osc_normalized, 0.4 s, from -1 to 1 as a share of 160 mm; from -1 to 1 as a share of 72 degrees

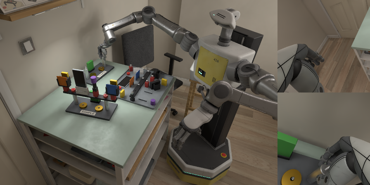R 548 -724 97, 0 1 -100, 21 -98 -1, 17, tips 16 33 134, 26 66 135, 6 67 134, -11 44 64. L 604 339 233, 0 0 -100, -100 0 0, 104, tips 9 10 133, 25 -112 135, 6 -113 135, -11 -113 131. Base. Camera 1044 700 872, -40 -68 -61, -86 51 0

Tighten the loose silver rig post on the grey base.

[-0.002, -0.006, -0.004, -0.002, 0.001, -0.628, 0.94, -0.014, -0.114, 0.047, 0.009, 0.055, 0.022, 0.005, 0.051, 0.021, 0.000, 0.006, -0.004, 0.001, 0.002, -0.001, 0.000, 0.000, 0.000, -1.00, 0.000, 0.000, 0.000, 0.000, 0.000, 0.000, 0.000, 0.000, 0.000, 0.000, 0.000, 0.000, 0.000, 0.000, 0.000]
